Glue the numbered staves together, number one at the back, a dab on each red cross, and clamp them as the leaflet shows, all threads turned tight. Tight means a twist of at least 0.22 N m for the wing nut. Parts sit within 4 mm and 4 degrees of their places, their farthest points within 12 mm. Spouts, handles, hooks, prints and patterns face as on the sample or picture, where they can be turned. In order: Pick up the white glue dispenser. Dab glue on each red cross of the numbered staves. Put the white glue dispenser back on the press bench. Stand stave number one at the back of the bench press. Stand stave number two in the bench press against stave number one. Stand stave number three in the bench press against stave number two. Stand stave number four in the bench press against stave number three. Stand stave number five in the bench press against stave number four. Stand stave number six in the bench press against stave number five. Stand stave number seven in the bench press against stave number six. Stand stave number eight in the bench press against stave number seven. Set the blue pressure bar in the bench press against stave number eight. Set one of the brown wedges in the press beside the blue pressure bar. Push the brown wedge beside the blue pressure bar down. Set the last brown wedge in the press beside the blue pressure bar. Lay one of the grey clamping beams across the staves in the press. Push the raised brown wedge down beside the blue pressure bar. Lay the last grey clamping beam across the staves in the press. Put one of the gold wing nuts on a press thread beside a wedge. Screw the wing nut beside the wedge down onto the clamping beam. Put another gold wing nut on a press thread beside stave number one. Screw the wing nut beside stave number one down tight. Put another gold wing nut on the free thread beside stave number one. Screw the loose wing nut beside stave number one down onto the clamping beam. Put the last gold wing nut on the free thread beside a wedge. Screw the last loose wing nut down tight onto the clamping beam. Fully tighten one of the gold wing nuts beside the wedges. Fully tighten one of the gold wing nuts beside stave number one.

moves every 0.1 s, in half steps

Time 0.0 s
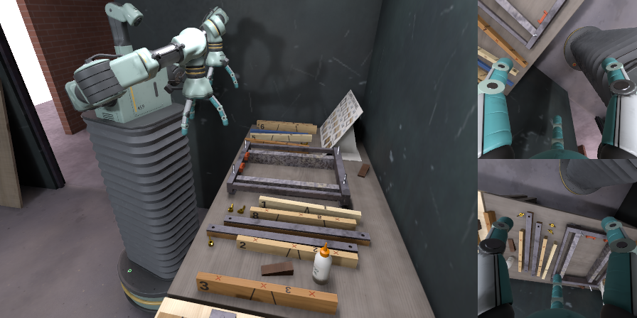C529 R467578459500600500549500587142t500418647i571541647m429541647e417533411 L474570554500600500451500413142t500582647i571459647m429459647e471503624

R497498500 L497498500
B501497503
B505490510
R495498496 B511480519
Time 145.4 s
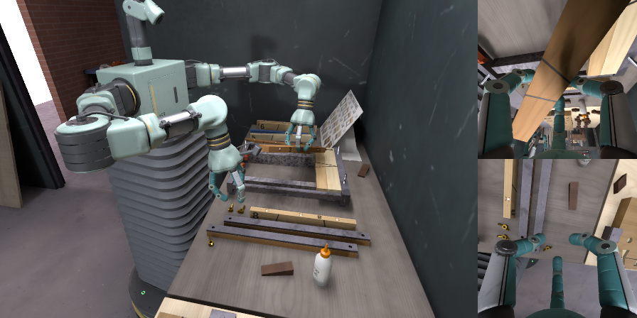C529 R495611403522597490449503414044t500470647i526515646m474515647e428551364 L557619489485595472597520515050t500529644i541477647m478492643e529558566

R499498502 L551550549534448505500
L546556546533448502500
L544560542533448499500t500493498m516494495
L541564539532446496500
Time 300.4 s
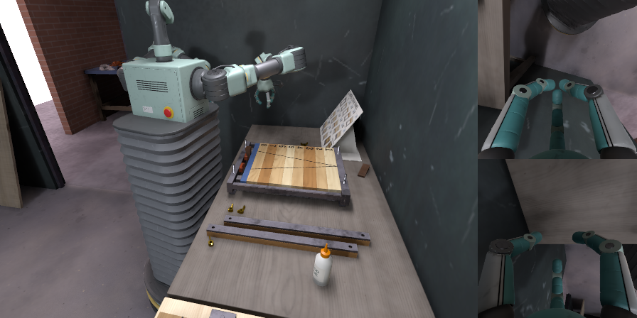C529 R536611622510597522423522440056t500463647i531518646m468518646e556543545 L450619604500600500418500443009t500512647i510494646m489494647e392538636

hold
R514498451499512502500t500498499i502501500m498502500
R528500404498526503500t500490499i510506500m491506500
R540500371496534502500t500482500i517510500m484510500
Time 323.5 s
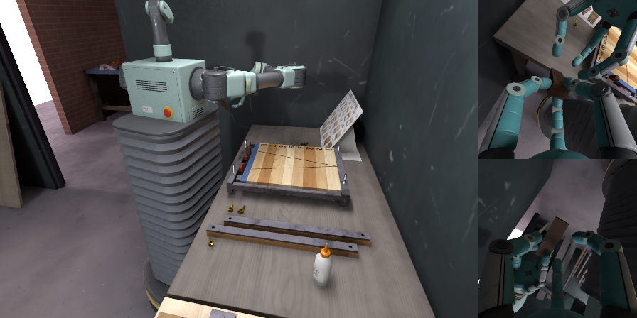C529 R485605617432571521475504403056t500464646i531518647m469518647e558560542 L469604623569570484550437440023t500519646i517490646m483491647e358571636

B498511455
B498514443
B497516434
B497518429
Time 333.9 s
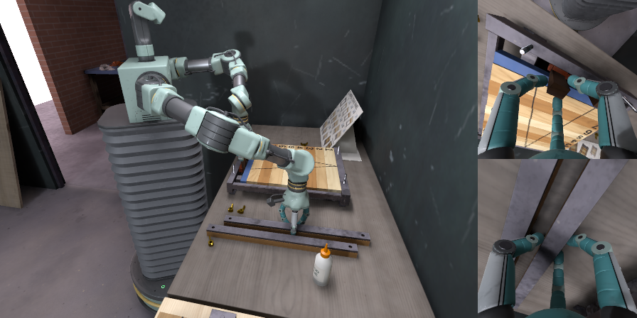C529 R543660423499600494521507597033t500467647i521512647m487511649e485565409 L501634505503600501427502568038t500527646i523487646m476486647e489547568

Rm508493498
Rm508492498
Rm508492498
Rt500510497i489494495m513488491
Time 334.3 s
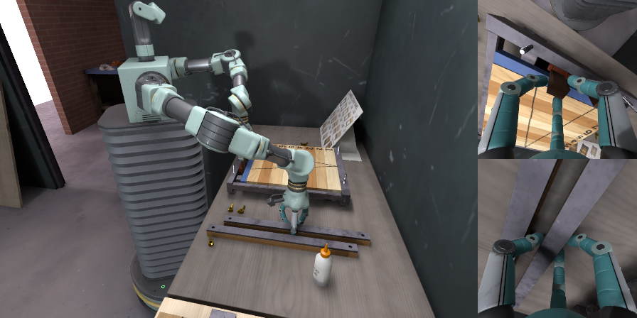C529 R543660423499600494521506597031t500467647i521512647m491510650e485565409 L501634505503600501427502568038t500527646i523487646m476486647e489547568

Rt500519493i478487488m523482481
Rt500526489i472484482m529478473
R496490499t500526489i481486487m523479478 L496488502
R496478502t500527489i482486487m520479481 L496472502
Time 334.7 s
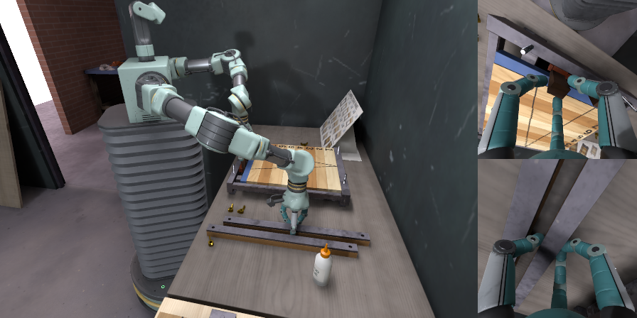C529 R543660423499600493522507597019t500469646i509509642m498508645e484565409 L501633505503600501427502568038t500527646i523487646m476486647e489546568

R496460502m519479481 L496462505
R499440504t500526489 L495462506499498504500
R498422506 L494470508498498506500
R498402506m518478481
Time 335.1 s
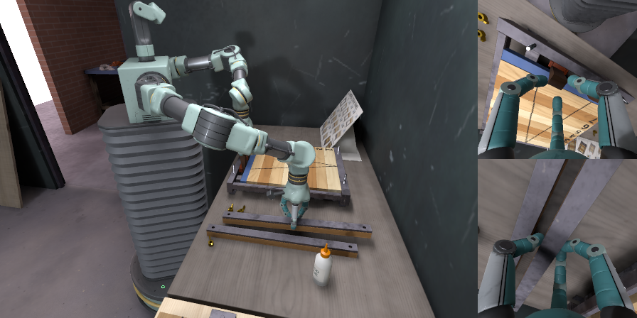C529 R543651423499600494522506597019t500469647i509509643m498508645e482562407 L500627505500600500426500568038t500527646i523487646m476486647e489542570

R498412503
R498442503
Rm517477482 L496498502
hold
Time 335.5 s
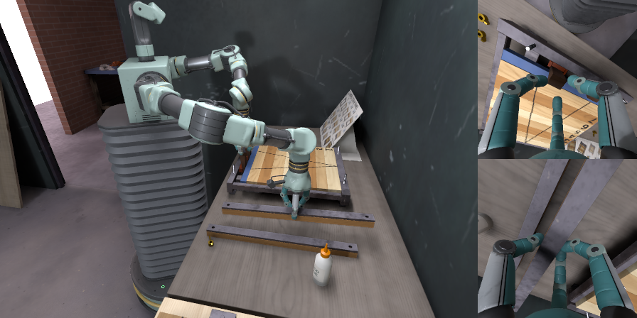C529 R543642423499600494522506597019t500468647i509509643m498508645e480557405 L500627505500600500426500568038t500527646i523487646m476486647e489542570

hold
hold
hold
Rt500527488m516476482 L495496504
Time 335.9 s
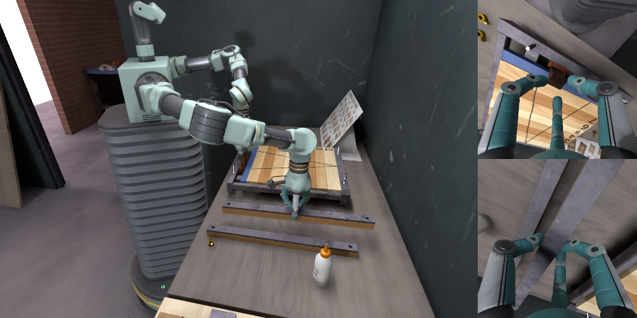C529 R543643423499600494521506597019t500468647i508509643m498508646e480557405 L500627505500600500426500568038t500527646i523487646m476486647e489542571

L495498504
L495498504
hold
hold
Rm515475483 Lt500496500i497501500m504502500
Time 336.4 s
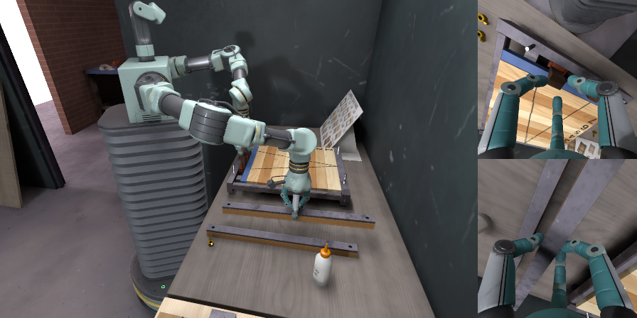C529 R543643423499600494521506597019t500468647i508508642m498508646e480557405 L500627505500600500426500568038t500527646i523487646m476486647e489542571

Lt500488500i491505500m510506500
Lm510506500
Rt500526489i484487487m523480477 Lt500489500i490505500m510506500
Lt500495498i494503498m507504497
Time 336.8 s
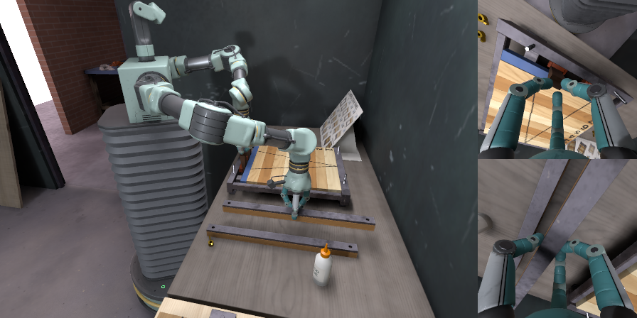C529 R543643423499600494522506597019t500468647i508509642m497508646e480557405 L500627505500600500426500568014t500514647i513492646m487493647e489542571

Lt500483491i479512487m522513486
Lt500498499i497502499m504502498
Lt500487493i484509489m516509489
Lt500492496i490505494m510505494
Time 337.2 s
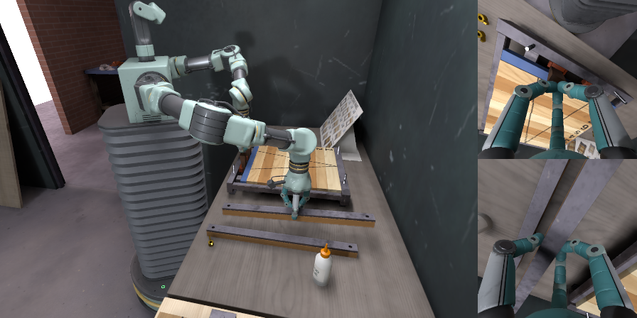C529 R543643423499600494522506597019t500469647i508509642m498508646e480557405 L500627505500600500426500568000t500508643i506497642m494497643e489542571

Lt500505502i505497503m496497503
Lt500504502i503498502m497498502
Lt500505503i505497503m495497503
Lt500495498i494503497m506503497
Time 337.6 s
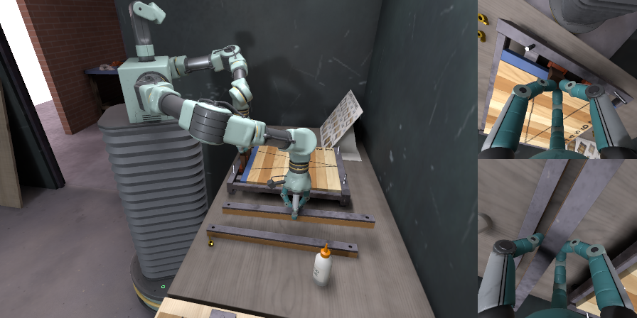C529 R543643423499600494521506597019t500469647i508509642m498508646e480557405 L500627505500600500426500568007t500512646i510495645m491495645e489542571

Lt500483490i480511485m520511485
Lt500474482i470517473m530517472
Lt500504502i504498502m497498502
Lt500504502i504498502m497499502
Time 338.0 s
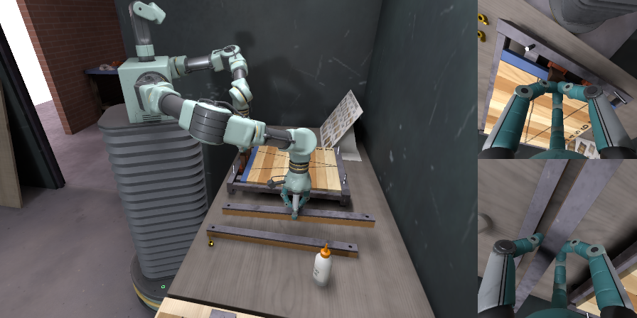C529 R543643423499600494522506597019t500469647i508509642m498508646e480557405 L500627505500600500426500568000t500509644i507497643m494497643e489542571

Lt500504502i504498502
Lt500498499i497502499m503502498
Lt500488493i485509490m515508490
L498500503t500480487i475514480m524514480
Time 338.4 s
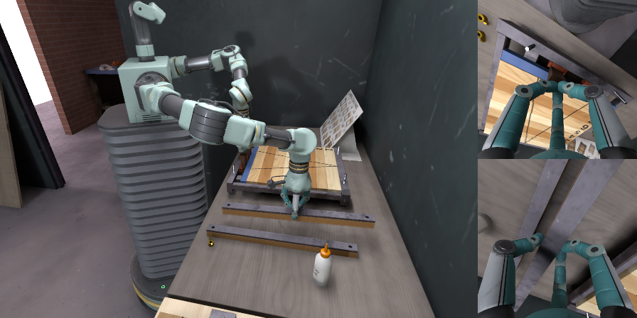C529 R543643423499600494521506597019t500469647i508509642m498508646e480557405 L500627505500600500426500568000t500508644i506498643m495498643e489542571

L498504503t500483490i480511484m520512484
L498508503t500490494i487507491m513507490
L496510502t500497498i495502497m505503497
L497514500t500504501i504498501m497498501
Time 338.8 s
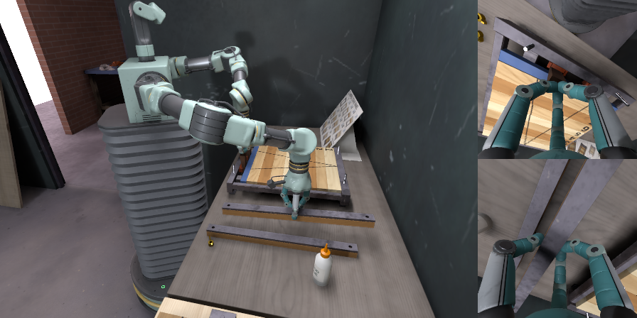C529 R543643423499600494521506597019t500469647i508509642m498508646e480557405 L500629505500600500426500568000t500509644i506498643m494498643e489543571

L499518502t500504501i504498502m496498502
L502520501
L502528501t500492496i489506493m511507493
L503532500t500478487i473515477m527515477
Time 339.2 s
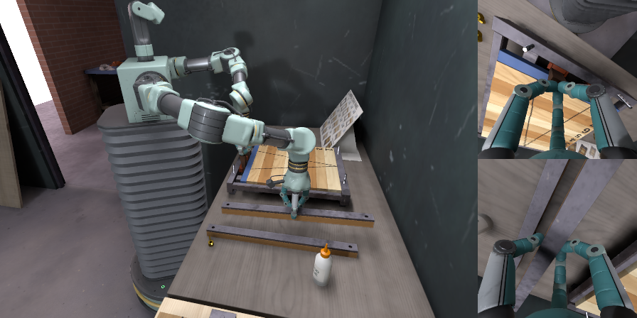C529 R542642423499600494521506597019t500469647i508509642m498508646e481557405 L501631505500600500426500567000t500508642i506498642m495498642e489545570

Lt500469475i464520459m536520458
Lt500471477i465519461m535520460
Lt500472478m534520461
Li465519462
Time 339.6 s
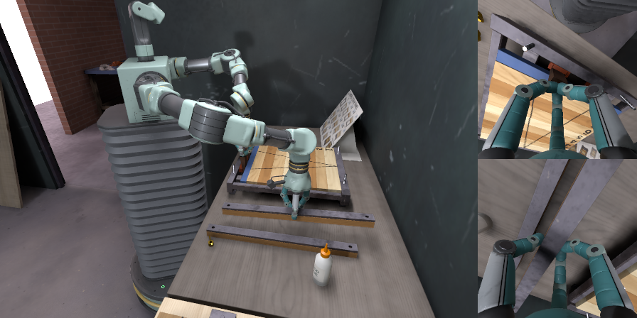C529 R543643423499600494521506597019t500469647i508509642m498508646e481558406 L501632505500600500426500567000t500506640i506498641m496497641e489546569

hold
L498522503t500472479m535520462
L498526503
L498532503
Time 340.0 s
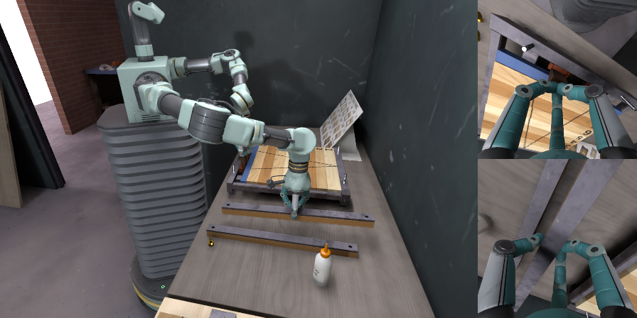C529 R542642423499600494522506597019t500469647i508509642m498508646e481558405 L501633505500600500426500567000t500505640i506498641m496497641e489547569

L499532504
L500534503i464519462
L499532502
L498528503
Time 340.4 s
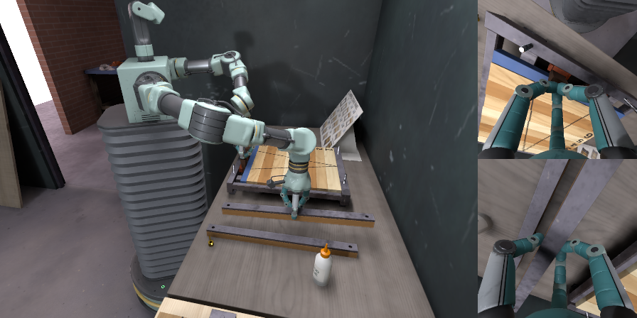C529 R543642423499600494522506597019t500469647i508509642m498508646e481558405 L501635505500600500426500567000t500505641i506498641m496497641e489548569

hold
hold
hold
L498500503
L498480503
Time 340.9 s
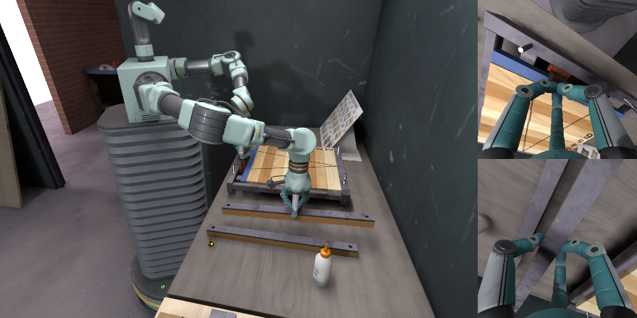C529 R543643423499600494521506597019t500469647i508509642m498508646e481558405 L502635505500600500426500567000t500506641i506498642m496497642e489548569

L495460504t500472478i464519461m535521461
L490446503t500473479i466519463m533520463
L488458503t500475481i468518467m532519466
Lt500477483i469517470m530518469
